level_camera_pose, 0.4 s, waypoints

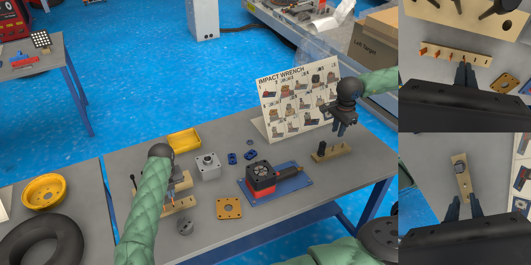R 479 901 951, 0 100 0, -35 0 94, 24. L -192 947 719, 0 100 1, 94 0 35, 2. Camera 1035, -6 67 74, 100 9 0
R620725488500600500465500594024 L452737430500600501594500535002

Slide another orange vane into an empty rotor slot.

L483722437500600501600500499000
